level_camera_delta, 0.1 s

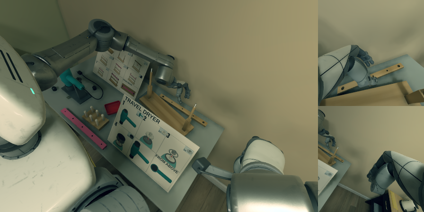R 248 380 135, 22 97 11, 63 -23 74, 0, tips 23 48 87, 19 51 134, 6 47 80, -10 43 71. L 230 721 633, 33 90 -29, -63 -2 -77, 45, tips 14 -20 134, 25 -81 136, 7 -82 135, -11 -43 71. Base. Camera 861, 9 78 62, 99 -11 0

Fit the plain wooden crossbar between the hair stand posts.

R500500500t500500500i500500500m500500500r500500500 L510542517512498513500t500500500i500500500r500500499 B500500500
